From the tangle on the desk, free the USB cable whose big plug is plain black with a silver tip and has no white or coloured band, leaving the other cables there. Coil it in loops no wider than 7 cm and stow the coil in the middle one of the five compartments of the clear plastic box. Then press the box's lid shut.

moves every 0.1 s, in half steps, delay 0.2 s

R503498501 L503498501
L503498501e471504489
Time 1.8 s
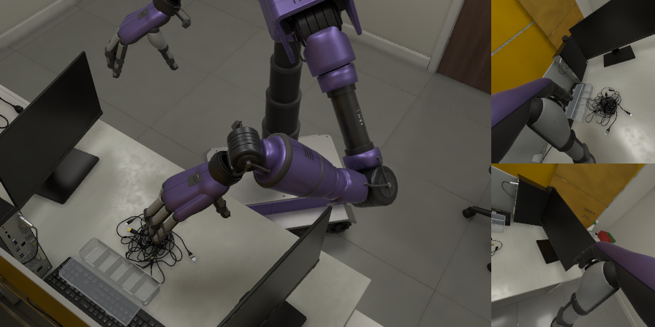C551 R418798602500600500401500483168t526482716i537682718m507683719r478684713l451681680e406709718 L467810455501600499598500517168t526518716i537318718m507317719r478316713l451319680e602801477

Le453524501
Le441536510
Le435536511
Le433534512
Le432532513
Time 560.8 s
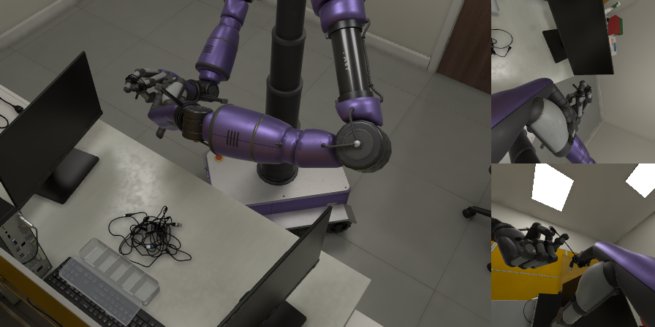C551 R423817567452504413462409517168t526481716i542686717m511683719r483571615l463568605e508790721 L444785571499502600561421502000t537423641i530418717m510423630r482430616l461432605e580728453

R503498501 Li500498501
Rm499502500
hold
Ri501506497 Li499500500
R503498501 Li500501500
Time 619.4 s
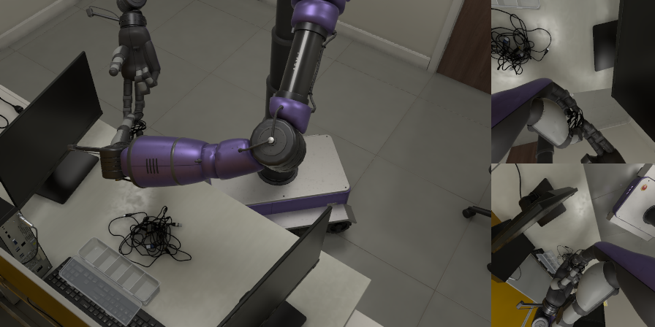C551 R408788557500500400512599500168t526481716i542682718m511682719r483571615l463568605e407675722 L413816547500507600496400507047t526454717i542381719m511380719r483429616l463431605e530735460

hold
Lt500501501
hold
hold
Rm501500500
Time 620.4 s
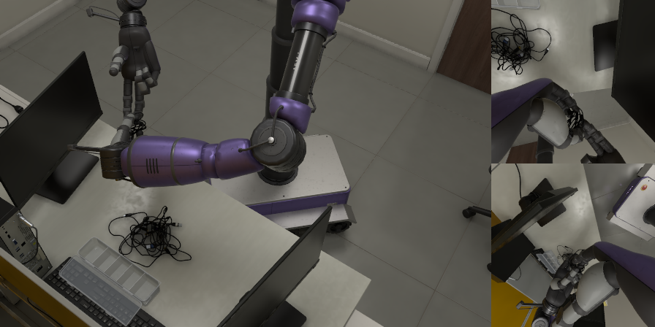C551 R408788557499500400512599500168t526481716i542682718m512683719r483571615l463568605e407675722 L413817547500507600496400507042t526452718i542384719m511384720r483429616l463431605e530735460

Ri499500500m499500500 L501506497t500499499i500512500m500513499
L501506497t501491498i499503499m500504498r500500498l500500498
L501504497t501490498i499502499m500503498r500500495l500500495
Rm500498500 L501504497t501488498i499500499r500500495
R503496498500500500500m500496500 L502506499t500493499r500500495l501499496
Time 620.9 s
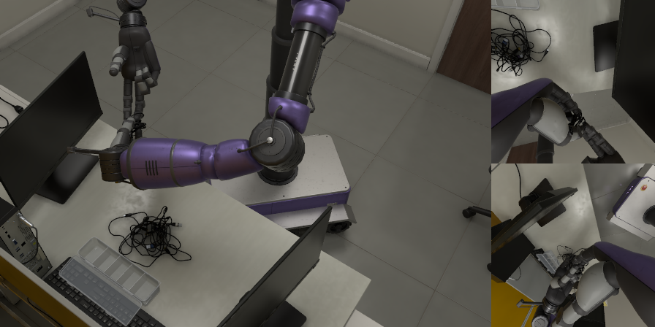C551 R408788557500500400512599500168t526481716i541683718m511686719r483571615l463568605e407674721 L412818546501507600496400507024t526445718i541395719m511394719r483429614l463431602e529736461

L504508500t500494499r499499496l501499496
R503494498m500494501 L505508502l500499498
Rm500493501 L505506502
Rm501492501 L505506502t500492498i500501500m500502499r500499500
Rm501491502 L505508502t500491497m500503499l501500500
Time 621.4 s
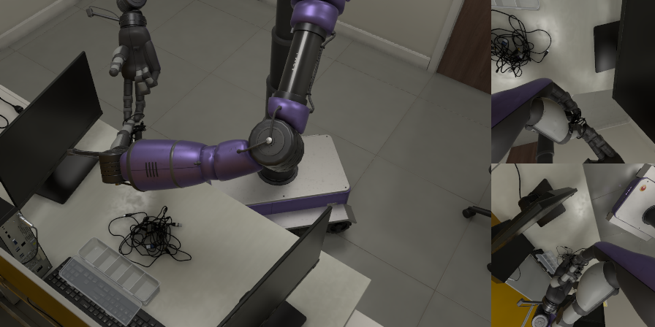C551 R408788557500500400512599500168t526481716i541683718m510687718r483571615l463568605e407674721 L412820546500507600496400507022t527444718i541396718m511395719r482429608l462430597e529737461

Rm501491502 L505508502t500490497i500502500
L504504503m500503499r500500499
Ri501500500 Lt500492498i500502499m500503499l501500499
Lt500491498r500499498
Rm501493501 Lt500490497i500502499m500503499l501500499
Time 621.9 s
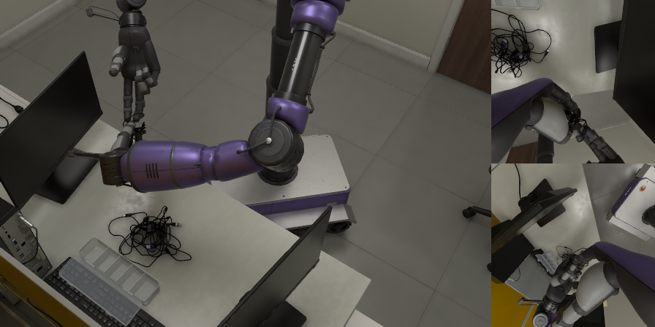C551 R408788557500501400512599500168t526481716i541683718m511684719r483571615l463568605e407674721 L412821546500507600496400507016t527440717i541398718m511397718r483429608l463430597e529737462

Ri500499500 Lt500490497r499499498l500500499
Lt500489497i499502500m499503499r499499498l500499498
Rm500492501 L505502502t500489497i499502500m499503499r499499498
Ri499500500 Lt500488497i500502500m500503499r500499498l501499498
Lt500487496i500503499m500504499r500499497l501500498
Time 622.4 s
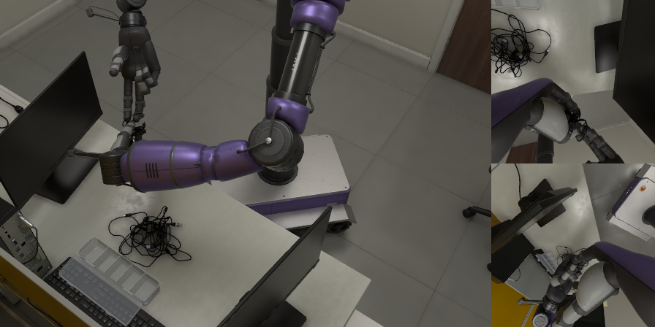C551 R408788557500500400512599500168t526481716i542682718m511685719r483571615l463568605e407674721 L412820546500507600496400507011t527438717i540401718m510400717r482427605l462429595e529737462

Rm500491501 Lt500486496i500503499m500504499r500499497l501500498
Lt500485496m500504499r500499497l501499497
Ri500498500m500490501 Lt500486496r500498497l500499497
Ri500497500m500489501 Lt500488496i500501500r499498497
Ri500496501 Lt500490497m500501500r499498497l500499498
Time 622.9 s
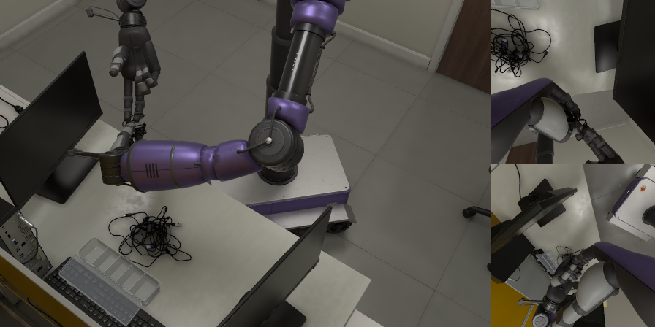C551 R408788557500500400512599500168t526481716i541681718m511686719r483571615l463568605e407674721 L412820546500506600496400506006t527435717i540403717m511403717r483426600l462428591e529737462

Ri499492503m501488502 Lt500492498i500499501
Ri499489504m501488502 Lt500493498m500500501
Ri499491503m501488502 Lt500494499m500500501
Li500499501
Ri500499500 Lt499494499i501499501m500499500
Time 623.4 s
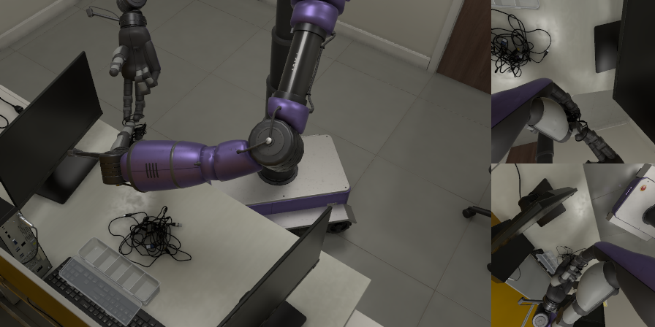C551 R408788557500500400512599500168t526481716i541672722m511681720r483571615l463568605e407674721 L412820546500507600496400507010t528438718i540402718m511402718r482425598l461427589e529737462

Lt499494499r500501502l501501502
Ri500502499m501493500 Lr500502504l502502504
Ri500499500m501494500 Lt499495498r500502505l502502505
Rm501495500 Lt499494498m500501500r500502506l501502505
Ri500497501 L506504499t500486496i499503499m500504499l501501504
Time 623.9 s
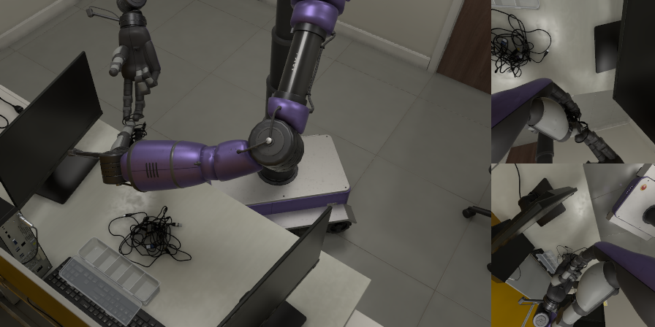C551 R408788557499500400513599500168t526481716i541672721m511680720r483571615l463568605e407675721 L412821546500507600496400507012t527439718i541401719m511401718r482427602l462429593e529737462

Rm501496500 Lt501477493i498508497m499508497r500500501l501500501
Ri500502499m501496500 L505506497t502470490i498511496m499511495r500499496l501499497
Rm500495500 L506508494l501499496
Ri500502499 L508510493t502473491r500499495l501499496
L507510492r500499496l500499497
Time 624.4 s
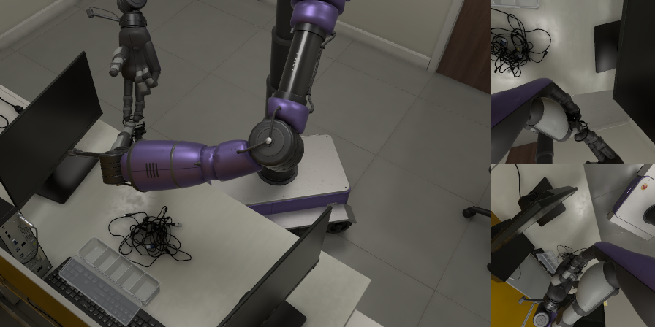C551 R408788557499499400512599499168t526481716i541675720m511685719r483571615l463568605e407676722 L412821546500506600496400506001t527435717i540408716m510408716r483427602l462429593e529737462

Ri500497501 Lt502473491m500506498r499498496l500499497
Ri500496501m500490501 Li499505499l500499498
Ri500495502m501489502 Lt502473490i499506498
Ri499493502m501488502 Lt502472490m499506497
Rm501487502 Li499506498
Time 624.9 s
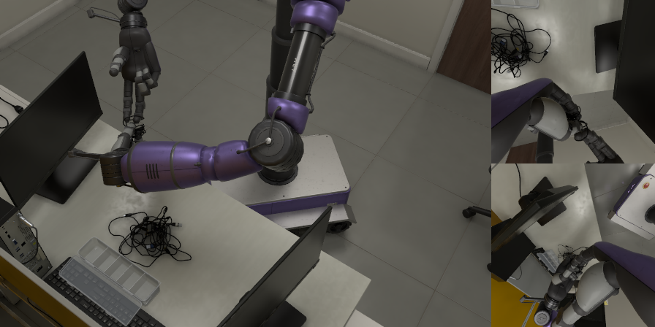C551 R408788557499498400512599498168t526481716i541674721m511687718r483571615l463568605e407677722 L412821546500506600496400506000t527435718i540409717m511409716r482425598l461427589e529738462

Ri499495501m500486502
Ri500497500 Lr500499499
R503494505i500498500m500486501 Lm500506497
R503496510
R503500517i500496501m500486501
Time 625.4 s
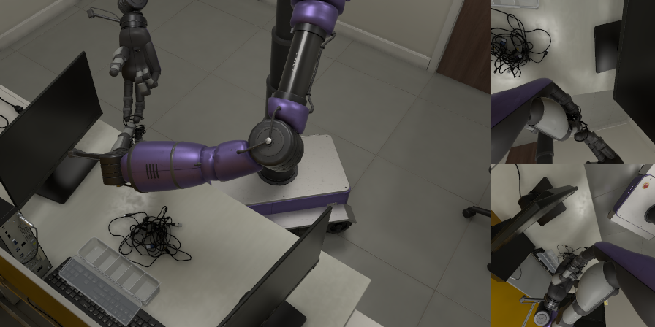C551 R408788557499498400512599498168t526481716i540671721m511685719r483571615l463568605e407677722 L412821546500506600496400506000t527435718i540409717m510409716r482425598l461427589e529737462

R502504524i500495502m500486501
R501506531 Lt502471490
R499508535i501499500
R500504530i501501499 Li499506498
Ri501504498m501487500 Lm499506498
